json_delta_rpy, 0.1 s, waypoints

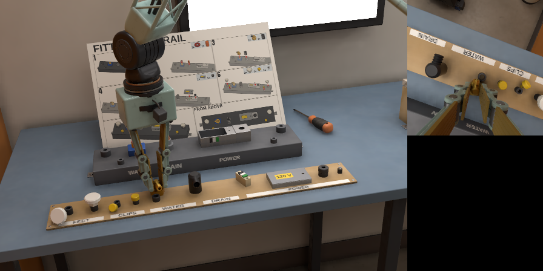R 586 -655 48, 0 0 -100, 98 22 0, 22. Base. Camera 604 395 677, -12 -89 -45, -98 17 -6

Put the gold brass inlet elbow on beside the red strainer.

{"arm": {"position": {"x": -0.1, "y": 0.1, "z": -0.4}, "rotation": {"roll": -0.2, "pitch": -0.2, "yaw": 0.2}, "grip": 0.05}, "base": {"forward": 0.3, "left": 0.0, "turn_left": 0.0}}
